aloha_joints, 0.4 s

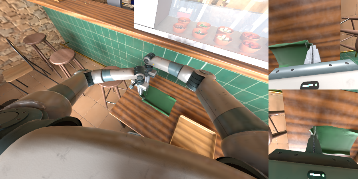R joints 67 5 -87 65 -109 86 83, 640 15 859, -8 -6 -100, -37 -92 8, 3. L joints 53 25 -77 105 56 -89 53, 520 53 859, 3 -8 -100, 38 92 -7, 3. Torso joints 831. Base. Camera 125 18 1542, 52 12 -85, 23 -97 0
[0.927, 0.437, -1.349, 1.840, 0.984, -1.560, 0.927, 0.02, 1.169, 0.094, -1.510, 1.140, -1.909, 1.507, 1.445, 0.03, 0.831, 0.000, 0.000, 0.000]

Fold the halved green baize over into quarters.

[0.998, 0.276, -1.331, 1.905, 1.031, -1.734, 1.109, 0.04, 1.208, 0.329, -1.446, 1.505, -1.865, 1.606, 1.545, 0.00, 0.832, 0.000, 0.000, 0.000]
